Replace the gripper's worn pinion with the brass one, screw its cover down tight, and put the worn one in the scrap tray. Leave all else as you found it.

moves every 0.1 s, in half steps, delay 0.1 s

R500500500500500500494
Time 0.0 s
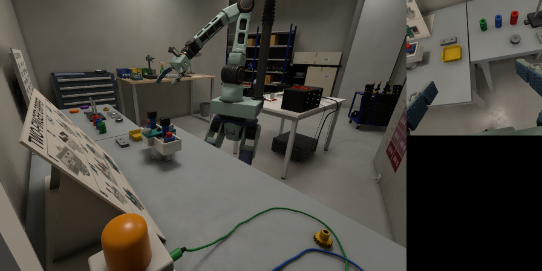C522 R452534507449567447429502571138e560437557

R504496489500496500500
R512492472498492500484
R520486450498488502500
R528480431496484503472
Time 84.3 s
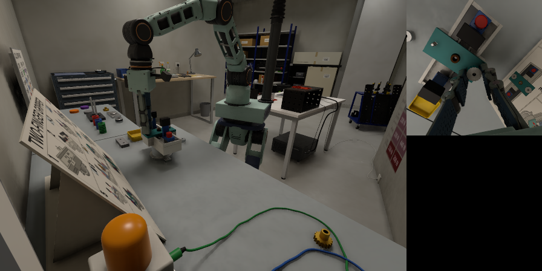C522 R458554400499600500511500401026e517459460

R502502500502390500500
R502502500502388498500
R502502500502388498500
R502502500502392500500
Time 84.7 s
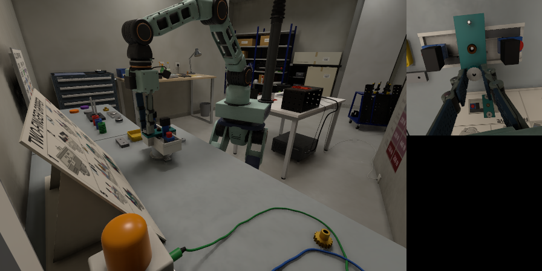C522 R458554400499600500581500441026e513459464

R502502500500390500500
R502502500500390500500
R502502500502390500500
R502502500502390500500
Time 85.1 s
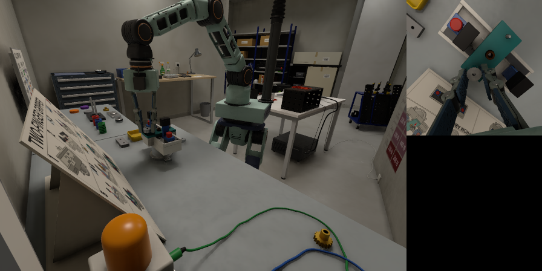C522 R458554400499600500595501530026e508459468

R502502500500392500500
R502502500500390498500
R502502500500390498500
R502502500500388500500
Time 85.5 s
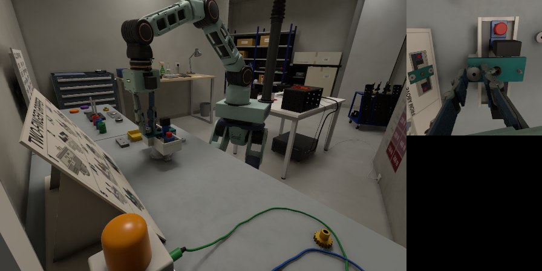C522 R458554400499600500543501590026e504460471

R502502500502390500500
R502502500502390498500
R502502500502398498500
R502502500500436498500
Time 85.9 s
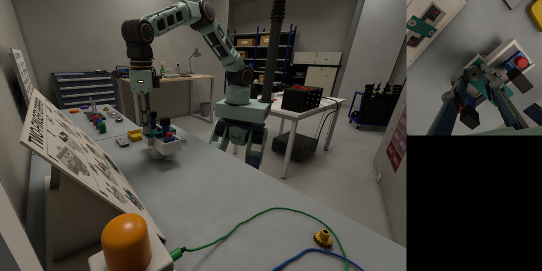C522 R458554400499600500465500594026e500461474

R502502500500476498500
hold
hold
R502502500500502500515
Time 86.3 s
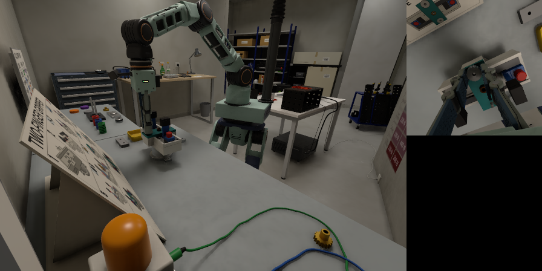C522 R458554400499600500455500589026e499462475

R502502500500502500508
hold
hold
R498500500500508500500
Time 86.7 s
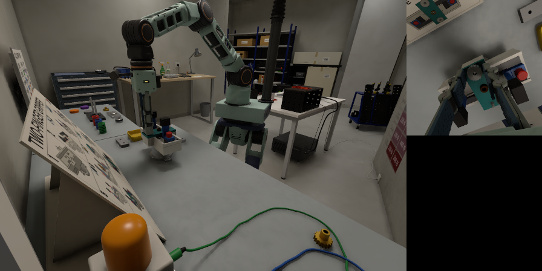C522 R458554400499600500455500589034e499461475

R500500500500546500500
R500498500500588500500
R500498500500604500500
R498500500500610500500
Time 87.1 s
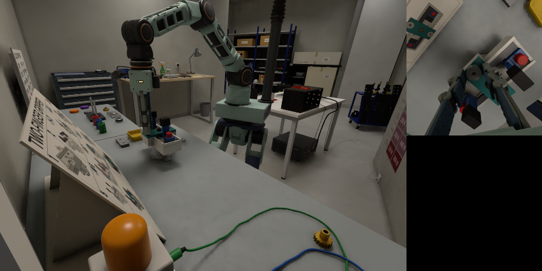C522 R458554400500600500508500600034e502460473

R500500500500608500500
R500500500500612500500
R500500500500610500500
R500500500500608500500
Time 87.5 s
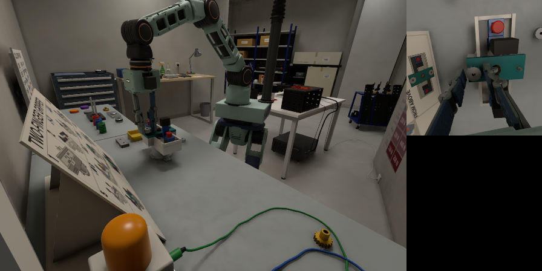C522 R458554400500600500572500570034e505460470

R500500500500610500500
R500500500500610500500
R500500500500610502500
R500500500500610502500
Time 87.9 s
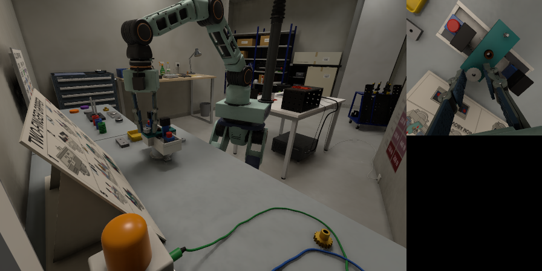C522 R458554400500600500599500484034e510459466

R500500500500610500500
R498500500500610500500
R500500500500610500500
R502500500498612500500
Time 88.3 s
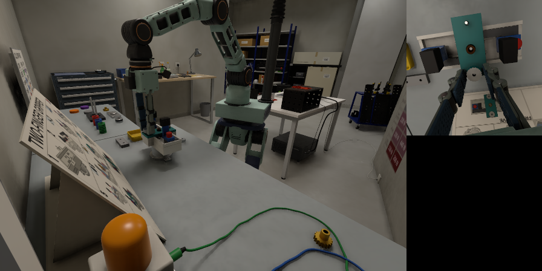C522 R458554400500600500564500423034e513459463

R500500502498610500500
R498500500500608500500
R500500500500610500500
R500500500500610500500
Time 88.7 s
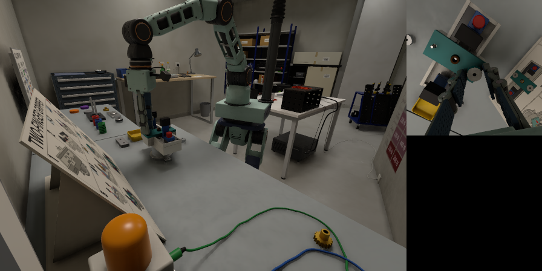C522 R458554400500600500476500403034e518460459

R500500502500610500500
R500500500500610500500
R500500498500610500500
R500500498500610500500
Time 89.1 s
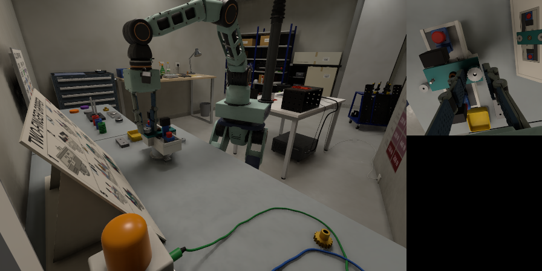C522 R458554400500600500412500452034e522461455

R500500500500610500500
R500500502500612500500
R500500500500610500500
R500500500500602500500
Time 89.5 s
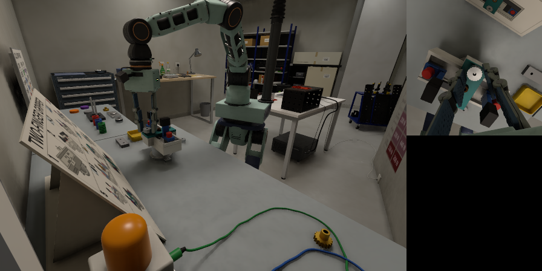C522 R458554400500600500406500533034e526463452

R500500500500562502500
R500500500500522502500
hold
R498500500500500500465
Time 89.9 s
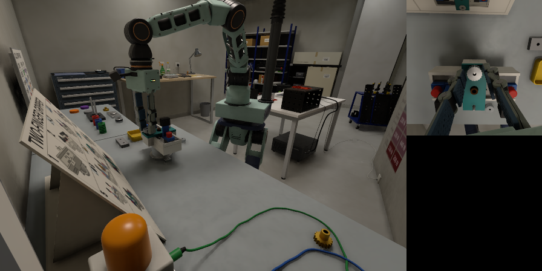C522 R458554400499600500419499558034e528464450

R500500500
hold
hold
hold
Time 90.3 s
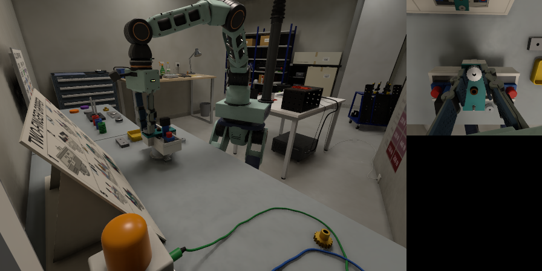C522 R458554400499600500419499558026e528464450

hold
R500500500500492500500
R500500500500452500500
R500500500500412500500
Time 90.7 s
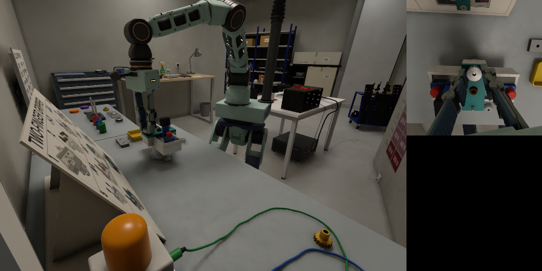C522 R458554400499600500411499545026e527463451

R500500500500394500500
R500500500502390500500
R500500500502390500500
R500500500500392500500
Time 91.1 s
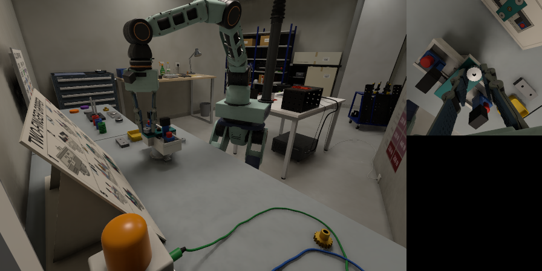C522 R458554400499600500406499466026e523461455

R500500500500392498500
R502500500502390498500
R502500500500392500500
R502500500500392500500
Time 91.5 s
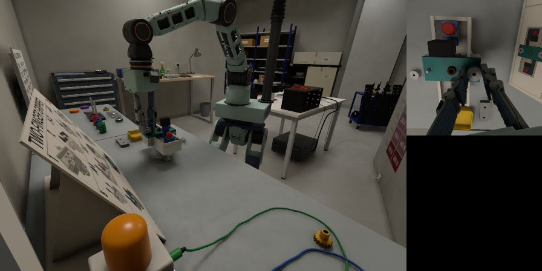C522 R458554400499600500461499408026e519459459

R502500500502390498500
R502500500502390498500
R502500500502390500500
R502500500502390500500
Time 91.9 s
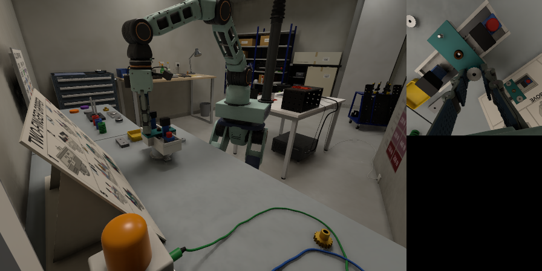C522 R458554400499600500531500405026e516459461

R502500500502388500500
R502500500502388500500
R502500500500392500500
R502500500500392500500
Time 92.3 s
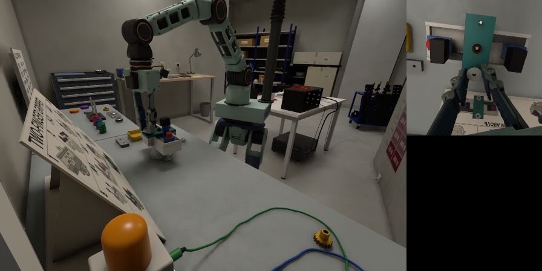C522 R458554400499600500595501469026e511459466

R502500500500390500500
R502500500502392500500
R502500500502390500500
R502500500500390498500
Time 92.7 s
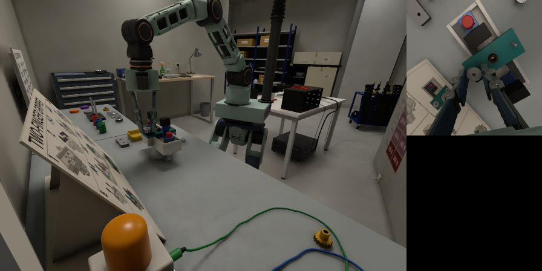C522 R458554400499600500587501549026e507459469

R502500500500392498500
R502502500502392498500
R502502500502388500500
R502502500500390500500
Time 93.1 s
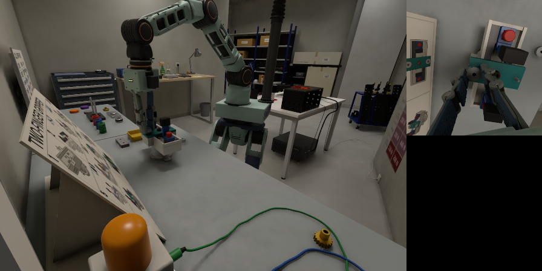C522 R458554400499600500523500597025e503460472

R502502500500390498500
R502502500502400498500
R502502500500438500500
R502502500500478500500
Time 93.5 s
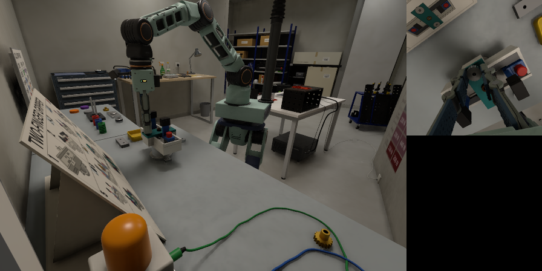C522 R458554400499600500459500591025e500461474

hold
hold
R500502500500500500515
R500502500500500500510
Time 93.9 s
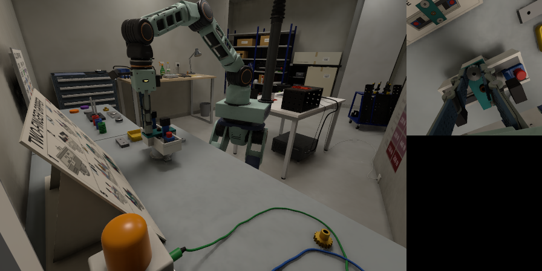C522 R458554400499600500455500589025e499461475

hold
hold
R500498500500508500500
R500498500500542500500
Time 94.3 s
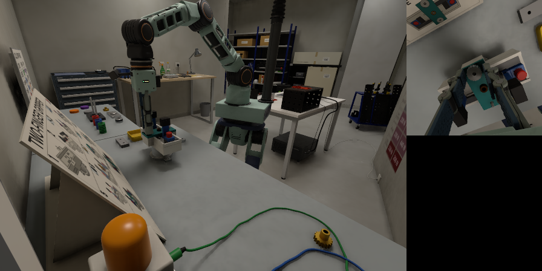C522 R458554400499600500457500590035e499461475

R500500500500578500500
R500500500500596500500
R498500500500600500500
R498498500500600500500
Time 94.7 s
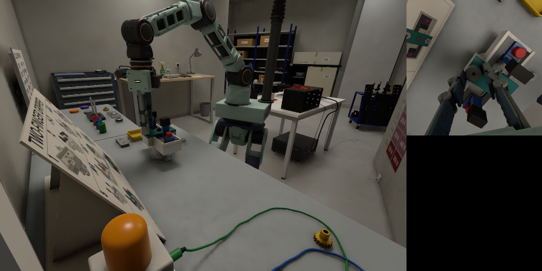C522 R458554400500600500521500598035e503460472

R500500500500600500500
R500500500500600500500
R500500500500598500500
R500500500500598502500
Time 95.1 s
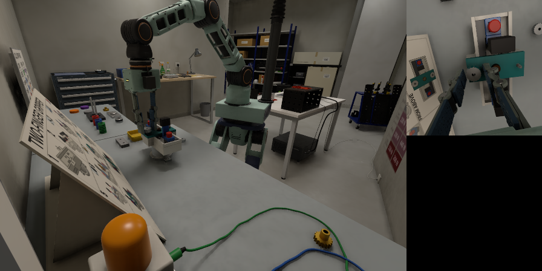C522 R458554400500600500582500557035e506459469

R500500500500598502500
R502500500500600500500
R500500500498598500500
R500500500498598500500
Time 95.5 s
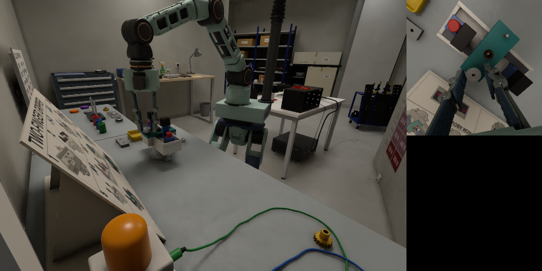C522 R458554400500600500599500486035e511459466

R500500500500598500500
R498500500500600500500
R500500500500598500500
R500498500500596500500
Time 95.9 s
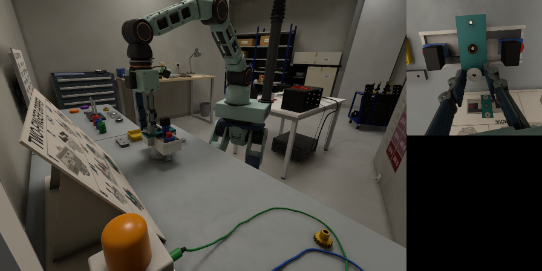C522 R458554400500600500564500423035e514459463

R500500498500590500500
R500500500500558500500
hold
hold
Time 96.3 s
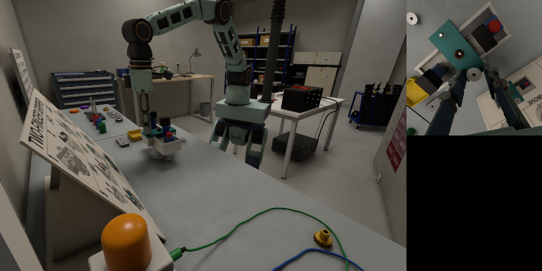C522 R458554400500600500525500403035e516459461

R500502500500498500465
hold
R500500500500500500500
hold
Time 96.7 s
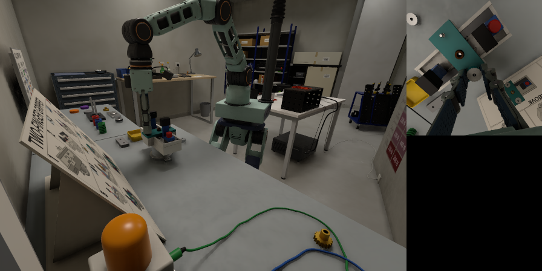C522 R458554400500600500525500403026e516459461

hold
hold
R500500500500494500500
R500500500500458500500
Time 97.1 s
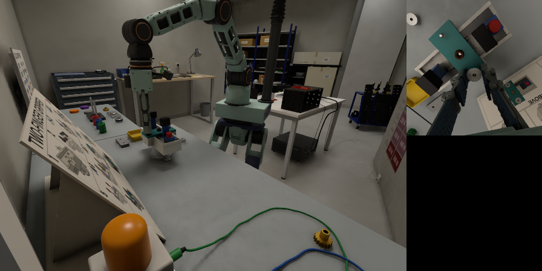C522 R458554400500600500527500404026e516459461

R500500500500422500500
R500500500500404500500
R500500500500400500500
R500500500500402500500
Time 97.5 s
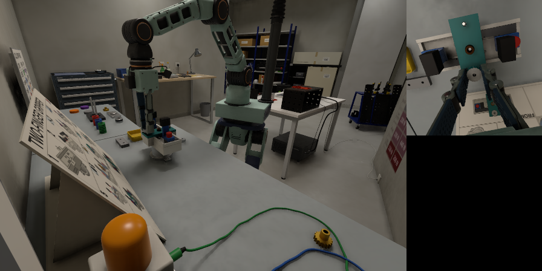C522 R458554400499600500580500440026e513459464

R500500500500400500500
R502500498502402500500
R502500498502402500500
R502500498500400500500
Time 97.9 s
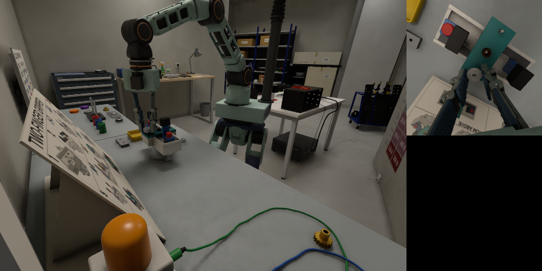C522 R458554400500600501600500510026e509459467

R502500500500400500500
R502500500500400500500
R502500500500400498500
R504500499500400498500
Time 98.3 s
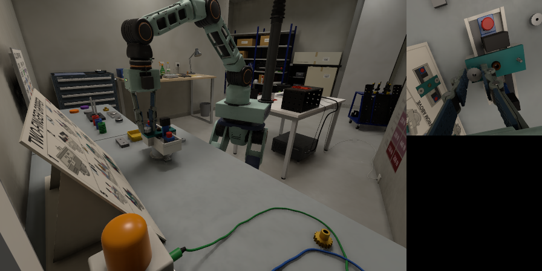C522 R457554400499600500566500575026e505460470

R504500499500402500500
R502500500500402500500
R500500500500402498500
R500500500502402498500
